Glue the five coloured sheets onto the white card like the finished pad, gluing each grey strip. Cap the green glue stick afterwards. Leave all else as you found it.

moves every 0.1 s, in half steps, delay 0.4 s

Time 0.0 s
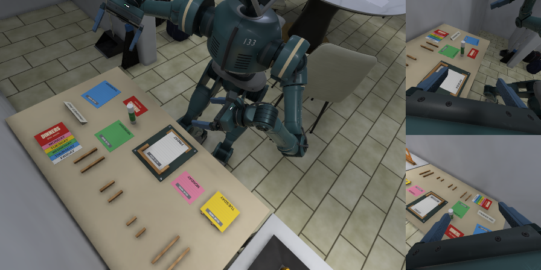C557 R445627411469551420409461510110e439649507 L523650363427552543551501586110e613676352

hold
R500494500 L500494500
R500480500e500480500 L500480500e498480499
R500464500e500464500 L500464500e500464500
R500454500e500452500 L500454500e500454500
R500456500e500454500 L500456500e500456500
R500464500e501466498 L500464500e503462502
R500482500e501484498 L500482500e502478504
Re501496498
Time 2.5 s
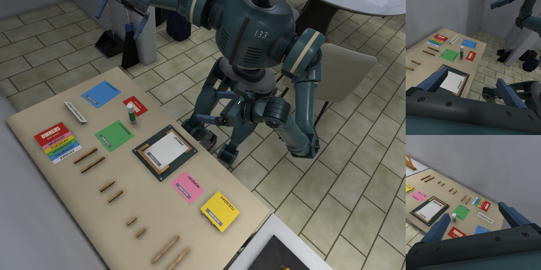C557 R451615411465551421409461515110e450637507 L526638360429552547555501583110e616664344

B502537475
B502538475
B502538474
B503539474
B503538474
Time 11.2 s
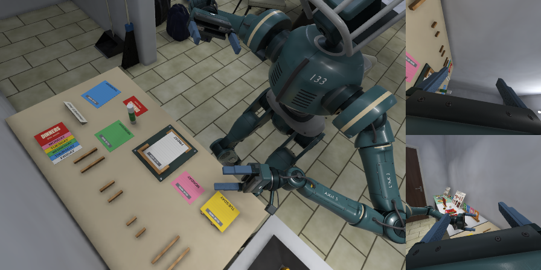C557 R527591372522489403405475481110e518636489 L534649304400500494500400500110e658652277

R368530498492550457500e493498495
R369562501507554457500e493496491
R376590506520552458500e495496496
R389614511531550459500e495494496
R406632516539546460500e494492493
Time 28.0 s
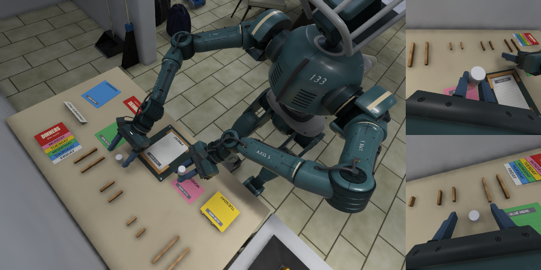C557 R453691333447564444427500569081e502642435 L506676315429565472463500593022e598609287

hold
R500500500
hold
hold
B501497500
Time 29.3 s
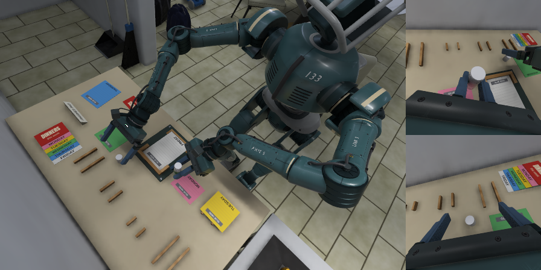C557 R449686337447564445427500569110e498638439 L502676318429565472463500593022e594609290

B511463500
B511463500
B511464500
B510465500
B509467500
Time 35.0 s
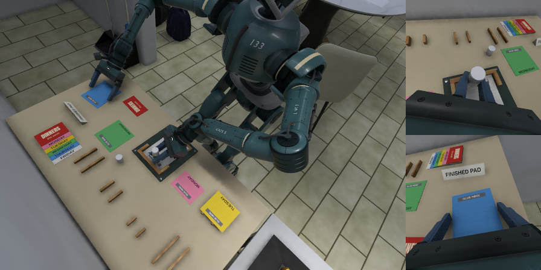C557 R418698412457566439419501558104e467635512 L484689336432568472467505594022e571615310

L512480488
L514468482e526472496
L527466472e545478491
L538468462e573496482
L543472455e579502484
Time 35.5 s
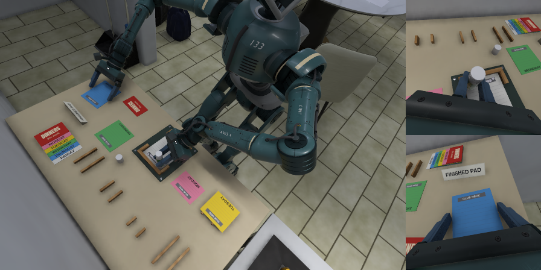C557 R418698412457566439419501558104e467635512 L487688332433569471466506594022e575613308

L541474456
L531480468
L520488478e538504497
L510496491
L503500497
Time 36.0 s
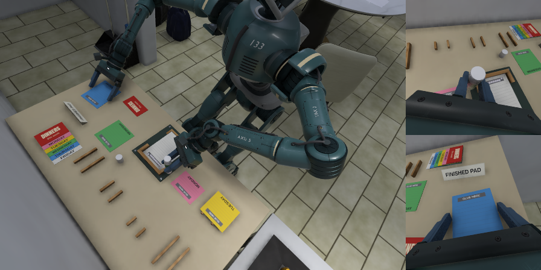C557 R418698412457566439419501558104e467635512 L496680323433569471466506594022e590610305

hold
hold
hold
R501496503 L509498489502500501500
R502486501 L523496477503500503500e546518498
R505468493500500500500 L537496466504500506500e570528500
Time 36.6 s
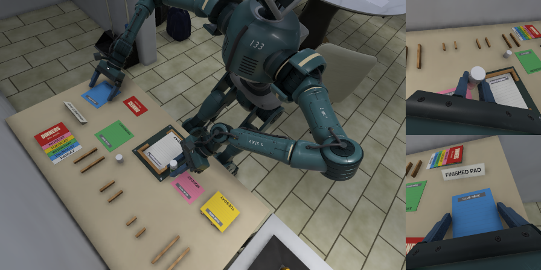C557 R418698412457566439419501558104e467635512 L500677319433569471466506594022e599610305

R512454488 L542496459506500507500e579520504
R527454477500502500500 L535496465505500504500e558512507
R542460464500504500500 L522498479503500503500
R557472448 L508500491
R567484440500504500500
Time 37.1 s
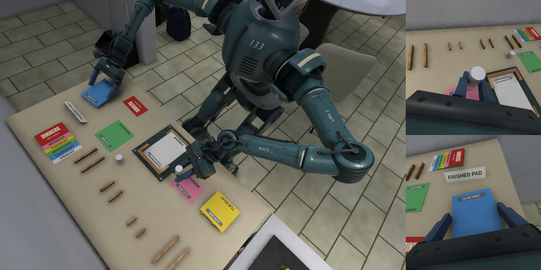C557 R418693412457567439419500558104e467634513 L505676314431567473466503594022e607613304

R573494436500504500500
R576500435500504500500 L500500500
R576500435
R576500435500504500500
R576500435499504502500
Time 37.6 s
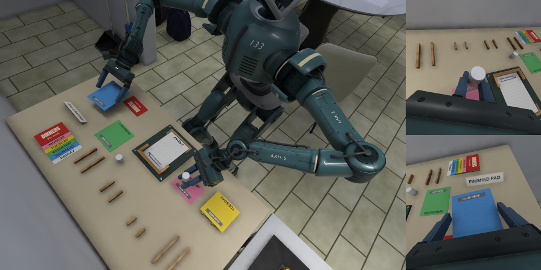C557 R433686400455567441420500561104e465634508 L509676310430566474466500594022e617615306

R577502433499504502500e490526413
R579502434500504500500
R576500435
R576500435500504500500
R576500435
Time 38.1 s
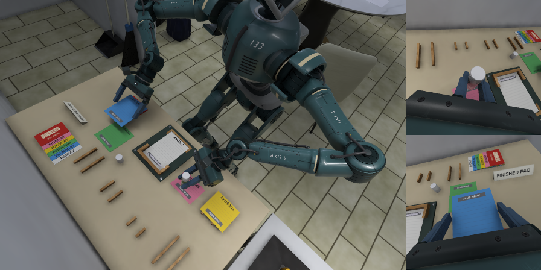C557 R453685382453567442423500563104e460642490 L509676310430566474466500594022e617615306

R579502434500504500500
R578502436
R572504439500502500500
R562510446500504500500
R551518457
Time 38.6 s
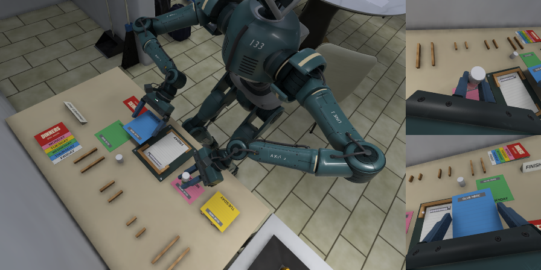C557 R474685365451567444425500566104e462649463 L509676310430566474466500594022e616615306

R540520467
R527518479
R514514487
R507508494
hold
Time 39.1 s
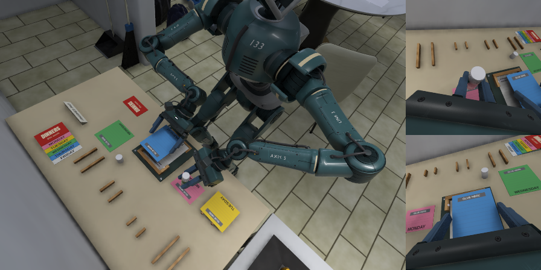C557 R491688351449567446427500568104e471654441 L509676310430566474466500594022e616615306

hold
R500500500500502500500
hold
hold
hold
R498502499
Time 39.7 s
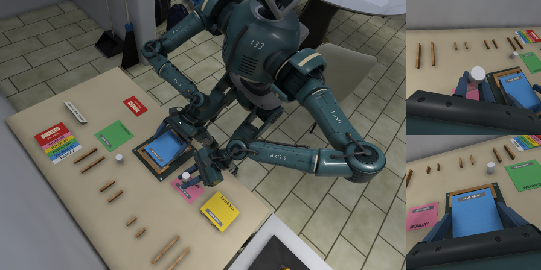C557 R494691348449567445427500568104e474655437 L509676310430566474466500594022e617615306

R497504497
R495508496501500498500
R494510493501502498500
R494512493
R498512495
R498510499
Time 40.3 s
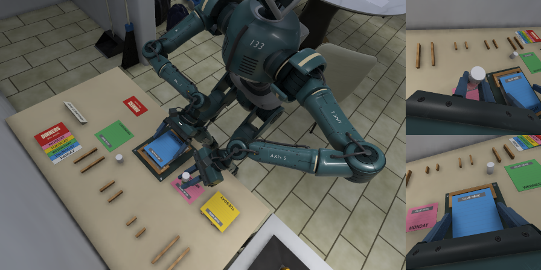C557 R494691348449567446428500569104e475656437 L509676310430566474466500594022e617615306

R498510499
R498510499
R498508499
R500506500
hold
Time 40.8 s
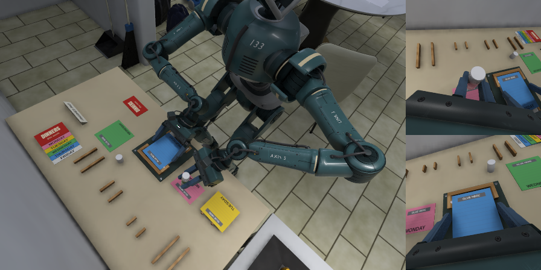C557 R493694347449567447428500569104e475656436 L509676310430566474466500594022e617615306

R500502500
hold
hold
R500502500500500500506
hold
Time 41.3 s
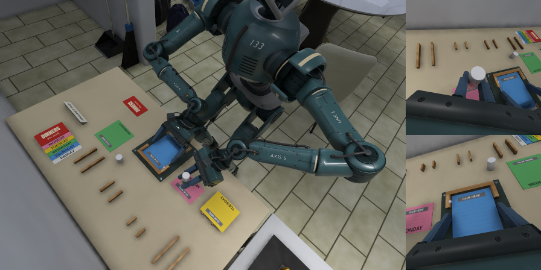C557 R493696346449567447428500570104e476657437 L509676310430566474466500594022e617615306

hold
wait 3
R500490500
R497480501
R491468507 L497500501
R480462515 L493502506
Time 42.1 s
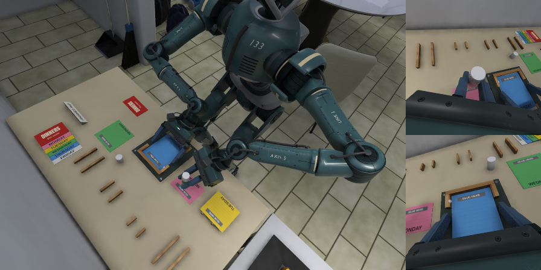C557 R493696346449567447428500570110e476657437 L509676310430566474466500594022e617615306

R465462531 L481502520
R448468545 L464504537
R434482557 L448506556
R427492562 L437508566
R427498564499498502500 L431508570502500501500
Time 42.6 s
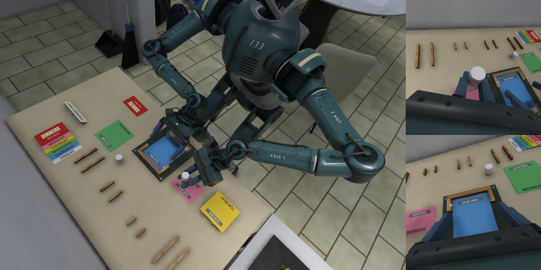C557 R491690348449567447428500570110e473655438 L509676310430566474466500594022e616615305

R424498565 L430508572
R424500565499500502500 L432510571
R427500562 L437510566
R440500553 L446512555e420508524
R454498541499500502500 L458516543e439508521
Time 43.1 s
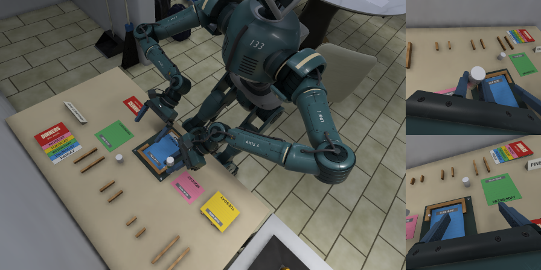C557 R474685363449567446428500569110e463650458 L495678325430567475466500594022e594615304

R473500523 L471514527e458508517
R487500510 L485510515
L495506507
hold
hold
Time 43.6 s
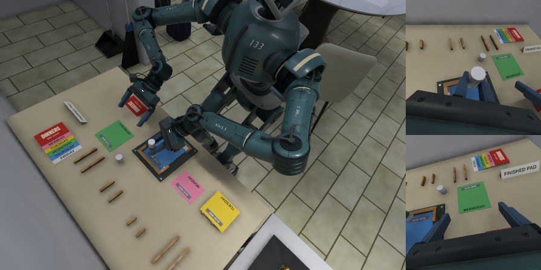C557 R456685378448566445427500569110e460645479 L479681341430567475466500594022e571617310

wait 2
L497502501498500499500
L497506501497500497500
L497512503496500494500
L497516503494500493500
L499520502493500495500
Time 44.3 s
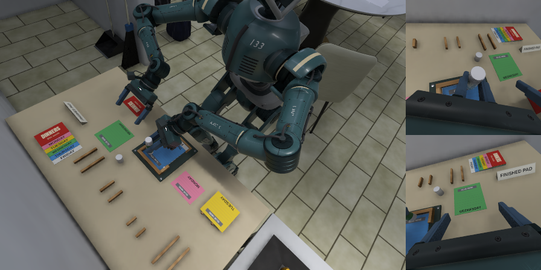C557 R455685379448565445427500569110e460645481 L477683343430567475466500594022e568618311

L499520502
L500518500
L500516500
L503510497
L507510494
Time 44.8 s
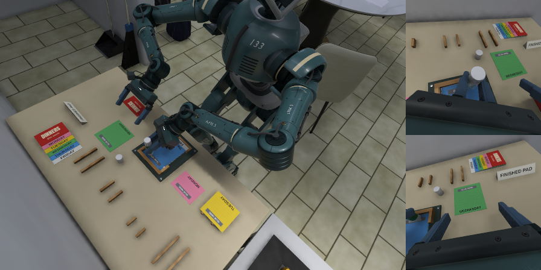C557 R455685379448565445427500569110e460645481 L476686344433568472466505594022e564618313

L512510488
L518510484500500496500
L519510480
L519510480
L519510480
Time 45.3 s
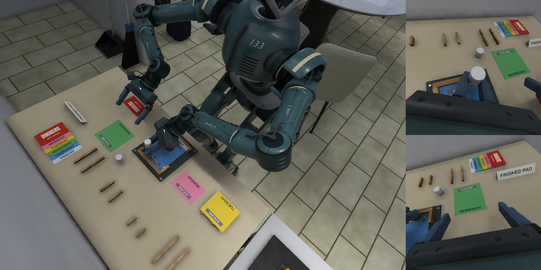C557 R455685379448565445427500569110e460645481 L476689343432568472466505594022e564620313

L519510480
L519510480
L521510481
L522510479
L519510480
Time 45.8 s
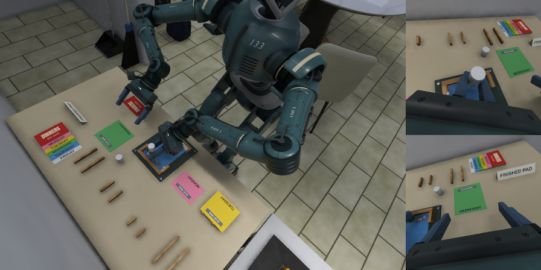C557 R455685379448565445427500569110e460645481 L480689339432568473467505594022e570620310

L517508481
L515506485
L512500488
L510490491
L511476490
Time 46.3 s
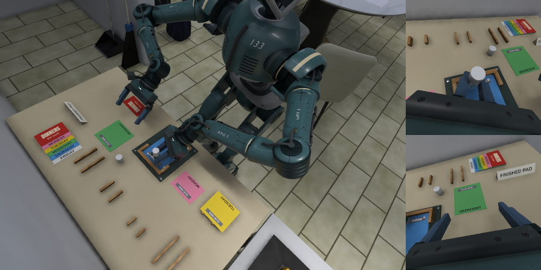C557 R455685379448565445427500569110e460645481 L484689335432568472467505594022e575620308

L516468483
L528466471
L538468462
L542472457
L542476457
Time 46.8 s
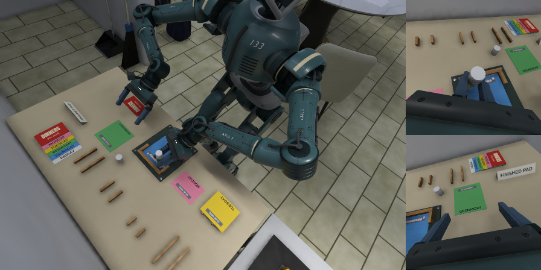C557 R455685379448565445427500569110e460645481 L487686332433569472467506594022e579617307

L532480466
L520486478
L510494491
hold
hold
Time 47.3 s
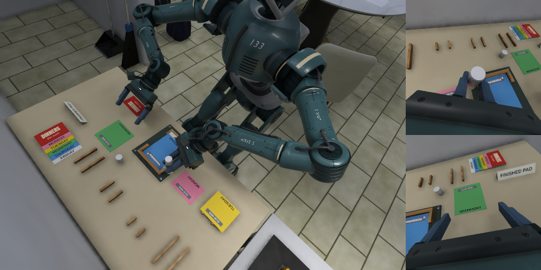C557 R455685379448565445427500569110e460645481 L497678322433569472467506594022e595613304

hold
R493500486
R482502471
R471504451
R466506437
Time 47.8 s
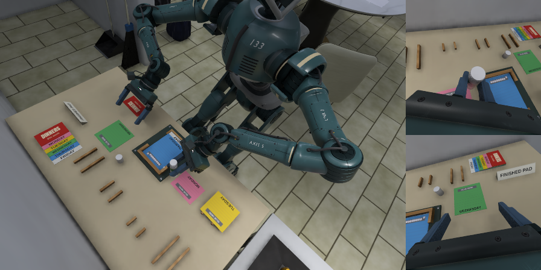C557 R455685379448565445427500569110e460645481 L500676320433569472467506594022e600612304

R467512440
R473520451
R481520468 L500500500
R489516480
hold
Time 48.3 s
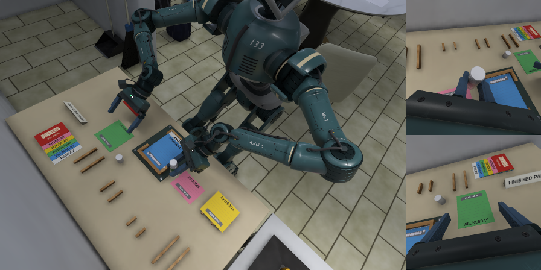C557 R448686367448565445428499569110e460645472 L500677320433569472466506594022e600612304

hold
hold
hold
hold
R496504500
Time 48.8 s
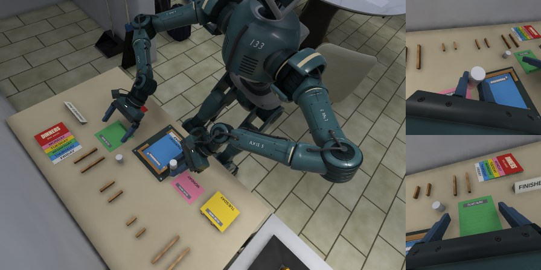C557 R445690361448565445427499569110e461647465 L500677320433569472467506594022e600612304

R494510499498498499500
R493518501
R492524503
R493524501
R498522499
R501518498
R500514500
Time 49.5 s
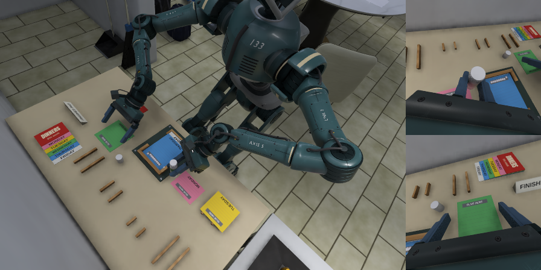C557 R444692361448565444427500568110e461648466 L500677320433569472467506594022e600612304

R500510500
R500506500
R500504500
hold
R500504500501500498497
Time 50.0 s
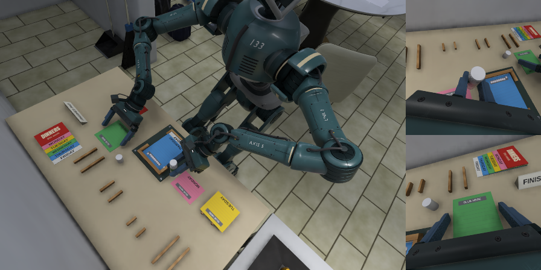C557 R443697361448565444427500568110e462650466 L500677320433569472466506594022e600612304

hold
R500504500500500500497
hold
R502504501500500500497
hold
hold
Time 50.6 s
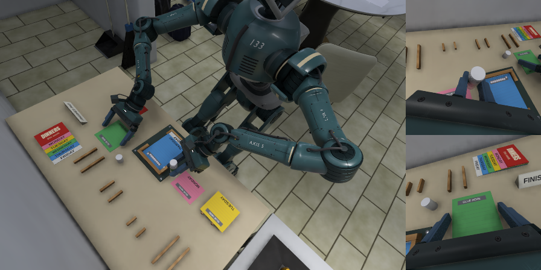C557 R443698361449565444427501568107e462650466 L500677320433569472467506594022e600612304

R500504500
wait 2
R500496500 L509500489501500503500
R502486501 L521498476503500503500
R507468499 L535498465505500504500e558502503
R515456496 L542496459507500505500
R531452489 L535498465507500505500
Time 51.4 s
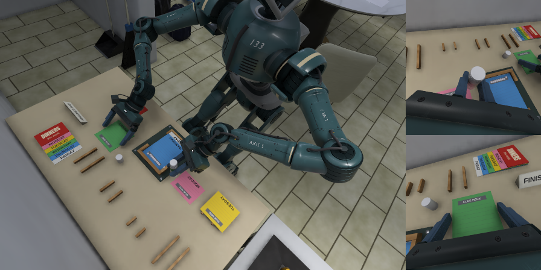C557 R443698361448565444427501568104e462650466 L500676319433569472467506594022e600612304

R550458485 L521500476503500503500
R568470479 L509500489
R580484476
R590494473
R594500473
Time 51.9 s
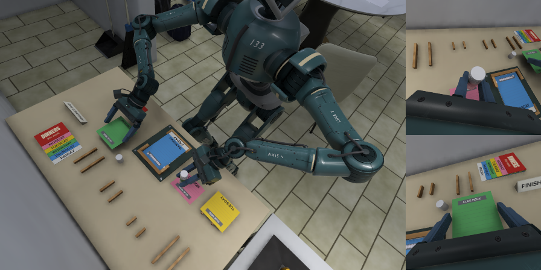C557 R448688360449565444427501568104e461647465 L508676311430567475466500594022e614614305

R592500472500502500500
R592502474
R584508477
R572514479
R555522483
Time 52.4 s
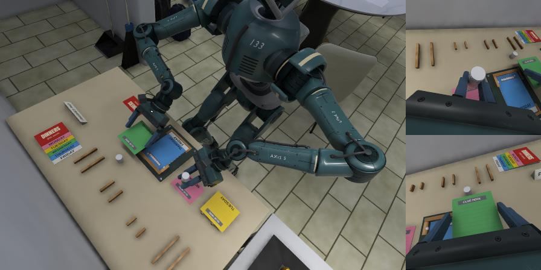C557 R471685353449565444427501568104e464649453 L509676310430567475466500594022e616614306

R542526488
R529522493500500500497
R518514495
R508508497
hold
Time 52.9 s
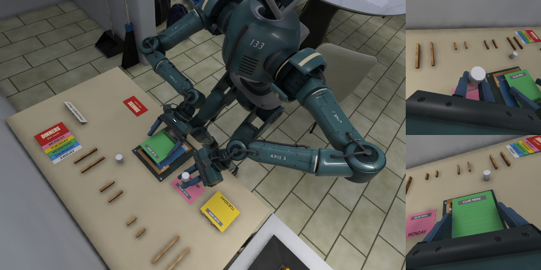C557 R490689348448565445428501569104e472654440 L509676310430567475466500594022e616614306

hold
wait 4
R498500499
R495502496
R492504492
R492504492501500498500
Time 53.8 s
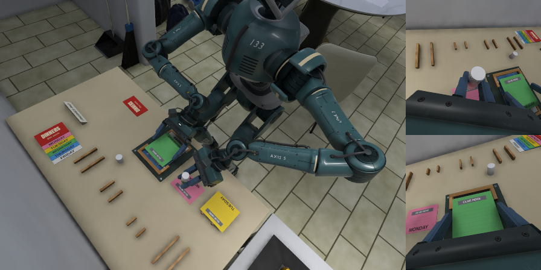C557 R493691347448565445428501569104e475656437 L509676310430567475466500594022e616614305

R494506493
R496510494
R497512497
R498510499
R498508499
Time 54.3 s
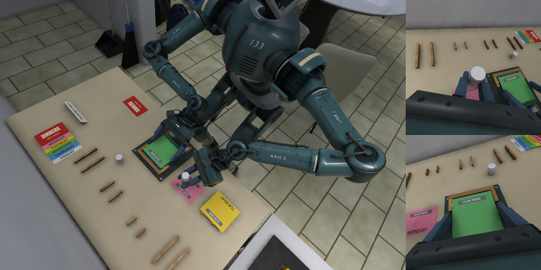C557 R492692346449566445428501569104e475656437 L509676310430567475466500594022e616614305

R498508499
R500506500
R500504500
hold
hold
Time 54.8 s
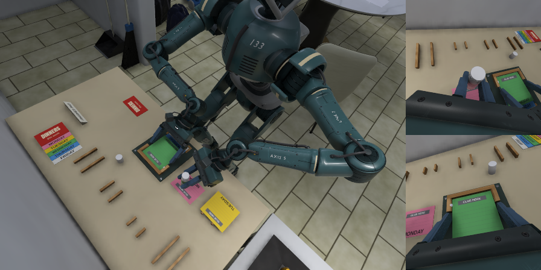C557 R491695345449566445428501569104e475657437 L509676310430567475466500594022e616614305

hold
R500502500500500500506
hold
hold
hold
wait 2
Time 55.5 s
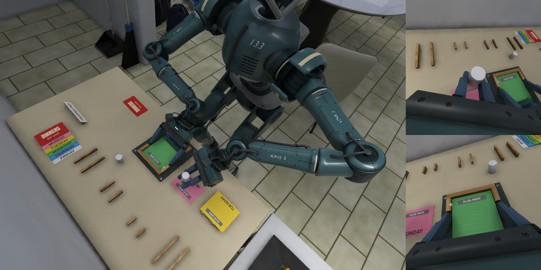C557 R491696345449566445427501569110e476657437 L509676310430567475466500594022e616614305

R500492500
R497482501
R491468507 L499500502
R482460516 L493500506
R466462533503500499500 L480502522
R451470548 L464504537
R438482558 L448508554
R431490564 L437508564
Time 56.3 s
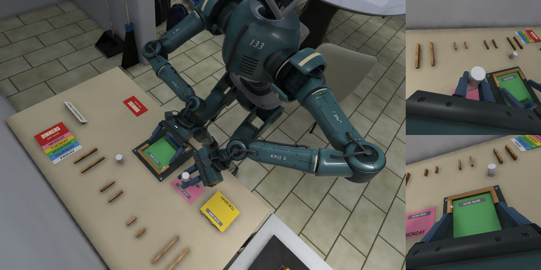C557 R490692345449566445428501569110e474655437 L509676310430567475466500594022e616614305

R427498569 L432508571
R427500569502500501500 L430508572
R427500569 L432510571
R430500566 L437510566
R441500555 L445512557501500503500
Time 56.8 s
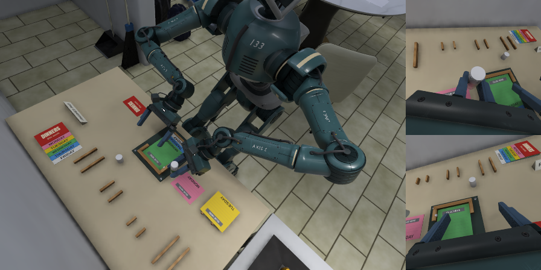C557 R477685358449566445428501569110e465650453 L498677321430567475466500594022e600614304

R456500542501500498500 L457516545
R474500524 L473514528
R489500510 L485510515
hold
L499502502
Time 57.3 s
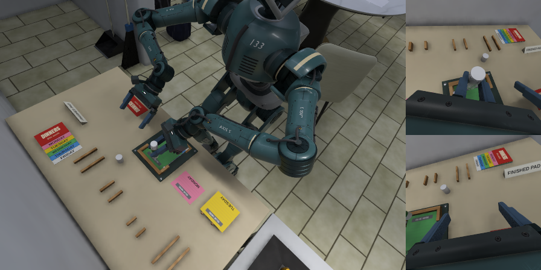C557 R458685376449566446427500569110e460646476 L481680339430567475466499594022e574617308

hold
hold
hold
L500502500499500497500
L498506499497500497500
L497510501494500493500
